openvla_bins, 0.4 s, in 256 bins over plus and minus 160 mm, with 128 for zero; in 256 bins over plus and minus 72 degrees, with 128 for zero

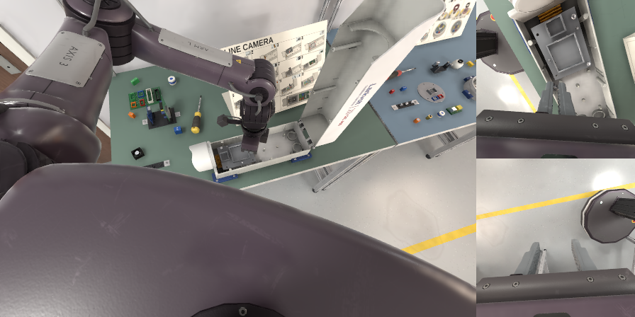R 526 402 426, 0 41 91, -98 16 -7, 50. L 42 -35 687, 0 41 91, 21 -89 40, 8. Base. Head 20 66. Camera 1601, 0 -41 -91

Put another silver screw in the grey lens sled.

128 128 128 128 128 128 117 139 147 172 127 129 130 0 128 128 128 128 128
